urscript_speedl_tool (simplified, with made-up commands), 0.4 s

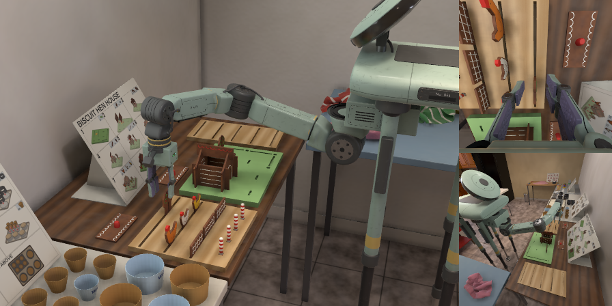R -188 820 1397, 0 100 0, -94 0 34, 41. Base. Camera 926, 0 45 89, 100 -1 0

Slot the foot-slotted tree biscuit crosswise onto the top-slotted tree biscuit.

speedl(in_tool([0.001, -0.002, 0.061, 0.00, 0.00, 0.00]), a=5)
rq_move(185)
set_base([0.000, 0.000, 0.000])
